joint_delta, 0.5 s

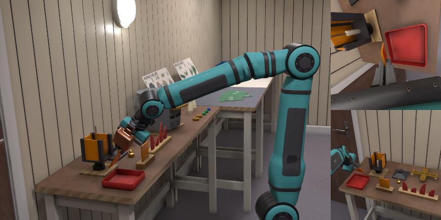R joints -35 -11 120 -20 40 -56, 566 302 136, 56 13 -82, -80 -19 -57, 3. Camera -378 1415 641, 54 -81 -24, -84 -54 -4

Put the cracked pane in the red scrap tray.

R500505518492478512497
